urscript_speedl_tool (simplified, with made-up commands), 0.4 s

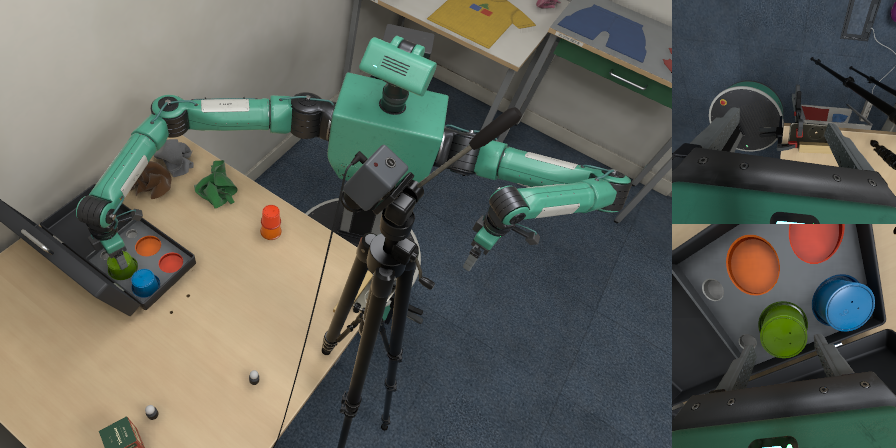R -495 1319 788, 0 100 0, 64 0 -77, 75. L 507 1127 743, 0 100 1, -64 0 -77, 110. Base. Camera 1418, 9 81 58, 99 -11 0

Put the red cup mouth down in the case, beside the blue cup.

right: speedl(in_tool([0.000, 0.001, -0.002, 0.00, 0.00, 0.00]), a=5)
right: rq_move(81)
left: speedl(in_tool([0.000, 0.000, 0.000, 0.00, 0.00, 0.00]), a=5)
left: rq_move(0)
set_base([0.000, 0.000, 0.000])
